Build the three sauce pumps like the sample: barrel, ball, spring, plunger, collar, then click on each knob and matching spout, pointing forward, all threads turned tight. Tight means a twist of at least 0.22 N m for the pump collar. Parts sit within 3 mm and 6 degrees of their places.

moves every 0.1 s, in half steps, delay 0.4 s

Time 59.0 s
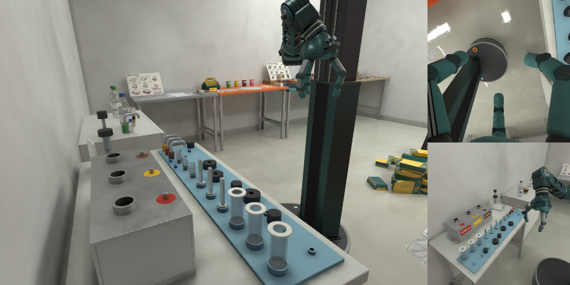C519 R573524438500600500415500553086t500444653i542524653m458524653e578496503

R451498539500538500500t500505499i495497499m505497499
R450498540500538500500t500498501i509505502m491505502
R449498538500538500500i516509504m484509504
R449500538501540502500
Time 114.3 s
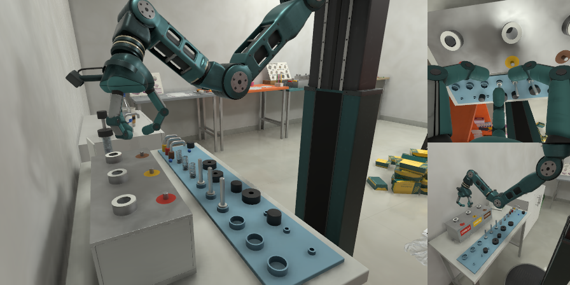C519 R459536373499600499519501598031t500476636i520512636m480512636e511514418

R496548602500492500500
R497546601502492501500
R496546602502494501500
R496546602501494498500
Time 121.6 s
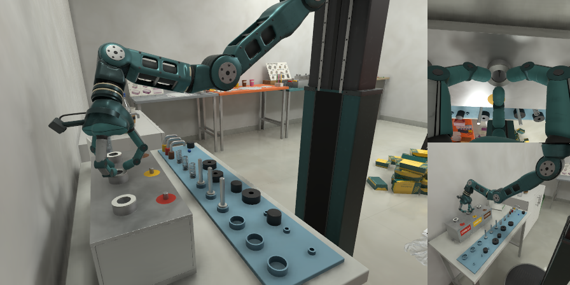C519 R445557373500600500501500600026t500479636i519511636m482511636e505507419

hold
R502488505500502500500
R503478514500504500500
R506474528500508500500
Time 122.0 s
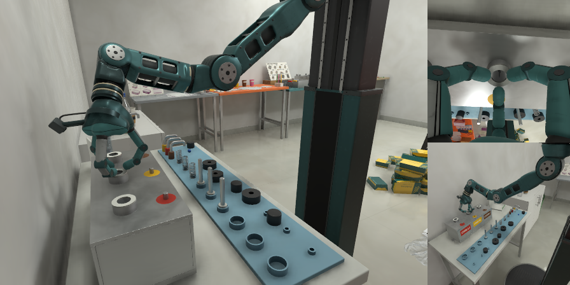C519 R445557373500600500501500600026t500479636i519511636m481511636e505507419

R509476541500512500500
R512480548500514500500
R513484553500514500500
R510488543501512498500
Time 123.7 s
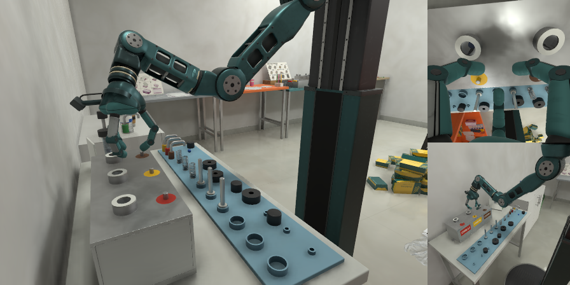C519 R449549387500600500516500599076t500454652i540523652m460523652e509516427

hold
hold
hold
R502484505500502500500t500505500i497498500m503498500
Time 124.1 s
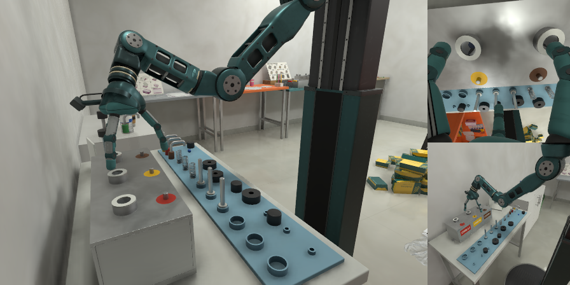C519 R449549387500600500516500599148t500416653i572542652m427542652e509516427

R503470514500504500500t500511500i492496500m508495500
R505462530500510500500t500511500i489494500m511494500
R509464545500514500500t500509500i490494500m510494500
R514468560500518500500t500506500i490494500m510494500
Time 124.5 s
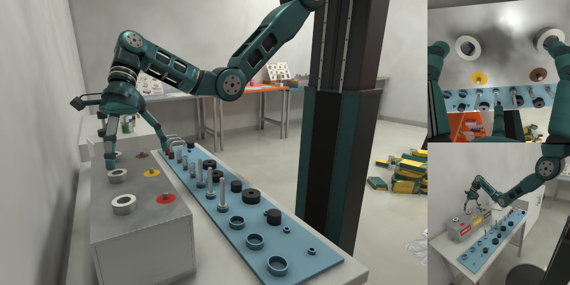C519 R449548388500600500516500599148t500417653i572542652m428542652e509516427

R515474567501518498500t500505500i490494500m510494500
R516482572501518498500t500505499i490494500m510494500
R515490573500518500500t500506499i490494500m510494500
R517502574500520500500t500508500i490494500m510494500
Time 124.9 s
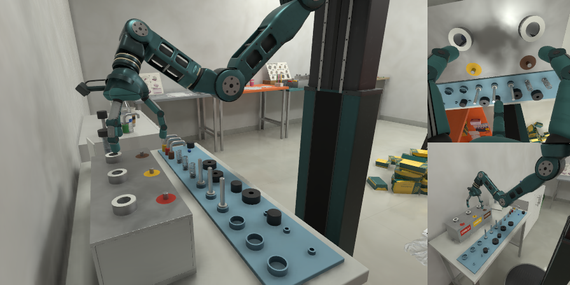C519 R450541396499600500525501597120t500431653i559534653m441534652e509517431

R515508573501520498500t500509500i490494500m510494500
R515516573501518498500t500509500i490494500m510494500
R516522572503518499500t500509500i490494500m510494500
R516526570502518501500t500508500i490494500m510494500
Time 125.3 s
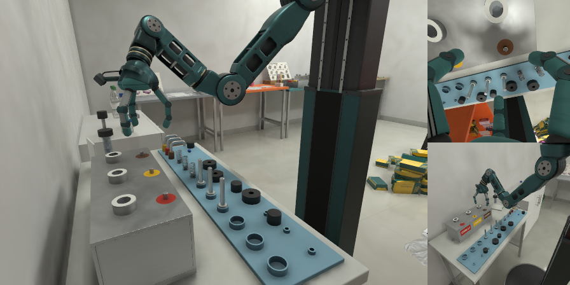C519 R454538411499600499538501593096t500438652i546527653m454527652e512521438

R515524569500520500500t500510500i489494500m510494500
R515524569500520500500t500512500i489494500m511494500
R514526571501518498500t500512500i490494500m511494500
R514528571501518498500t500512500i495497500m505497500
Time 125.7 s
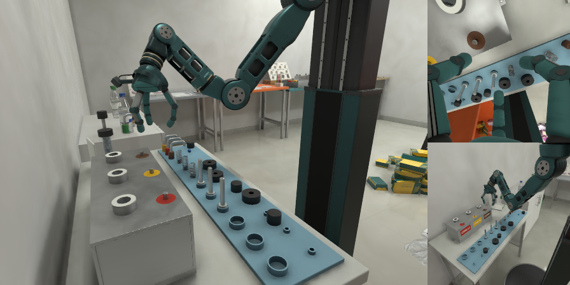C519 R457543426500600500550500587070t500450652i534520653m466520653e517526445

R514526571502518501500t500512500i496498500m504498500
R516526570502520501500t500509500i499499500m501499500
R516526570500520500500t500502499i493496498m507496498
R515526569500518500500t500502500i499499500m501499500
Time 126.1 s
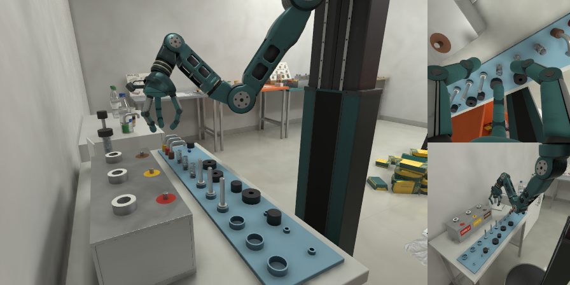C519 R460548440500600499561500579042t500465652i523513653m477513653e523530451

R515526569500518500500i499499500m501499500
R515526569502518501500t500505499i496498498m503498498
R514526571502520501500t500503500i501501500m499501500
R514526571500520500500
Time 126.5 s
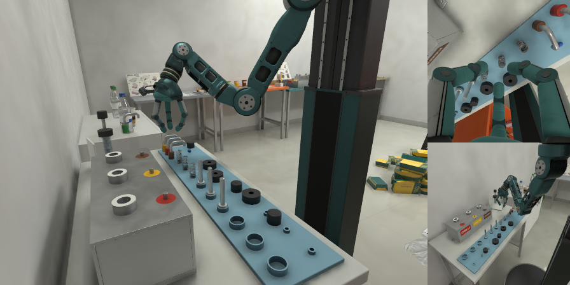C519 R463553455500600499571500570031t500472652i519511652m481511652e529533457

R516526570501518498500
R516526570501518498500
R515526569502518501500
R514528566502518501500
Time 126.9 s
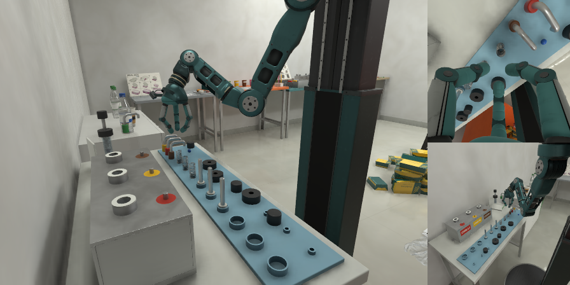C519 R466559469500600499580501560029t500476652i519511652m481511652e534535461

R513528562502518501500
R512532555500516500500
R511534546500516500500
R507534531500512500500
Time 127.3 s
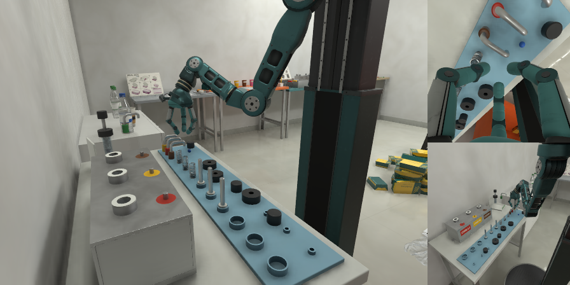C519 R469564483500600500587500549030t500476652i520512652m480512652e537535464

R503534519502510501500
R502530510502508501500
R502524505500506500500
hold
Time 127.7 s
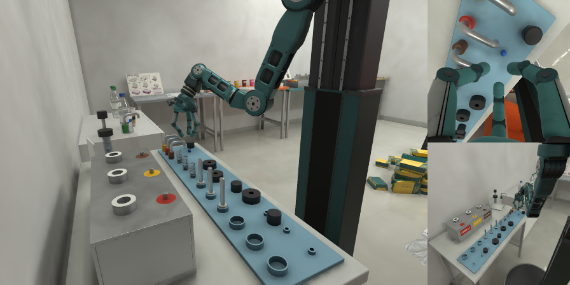C519 R471571493500600499592500539030t500476652i520512652m480512652e540536466

hold
hold
R496528498t500505500i496498500m503498500
R496554498
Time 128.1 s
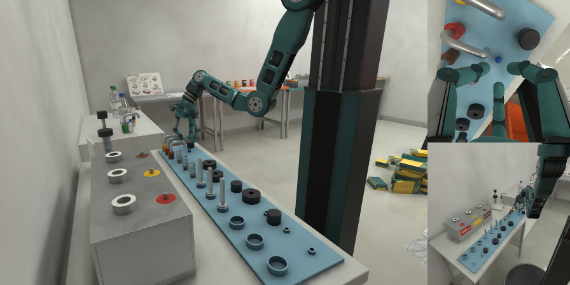C519 R472576495500600499594500535030t500476652i520512652m480512652e541536466

R498562499t500505500i496498500m504498500
R498548499502500501500t500505500i496498500m504498500
R500530500t500505500i496498500m504498500
Rt500505500i496498500m504498500
Rt500505500i496498500m504498500
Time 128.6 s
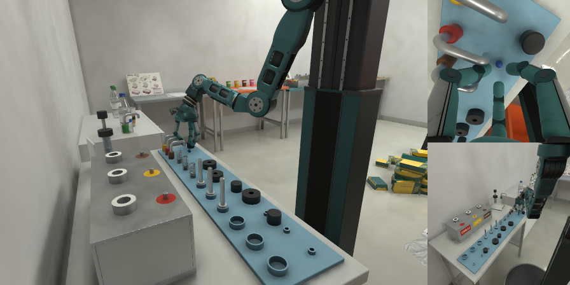C519 R471583494500600499594500535023t500480652i517510652m482510652e542537465

Rt500505500i496498500m504498500
Rt500501499i498499499m502499499
Rt500504497i494496496m506497496
Rt500507496i490494494m510494494
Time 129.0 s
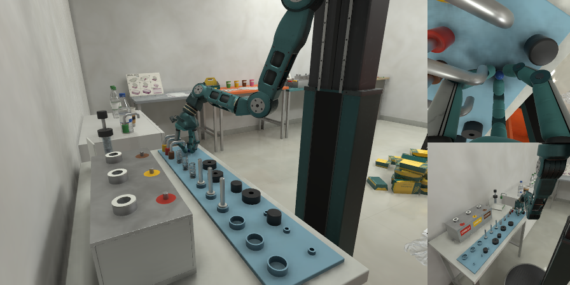C519 R471588495500600500594500535013t500486652i513508653m486508652e543537465

Rm509495495
R500494500i491495495
R500470500
R498440499500496500500
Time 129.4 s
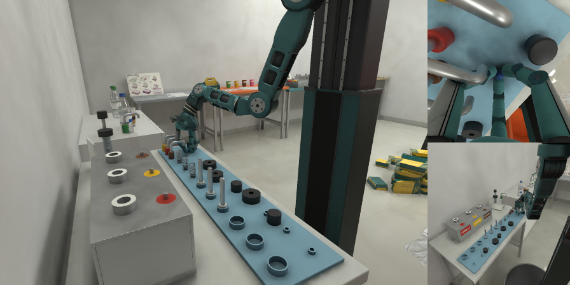C519 R471588495500600500594500535011t500487652i512507652m487507652e543537465

R496412494500494500500
R494400484500492500500
R483406458500490500500
R472424432498490499500
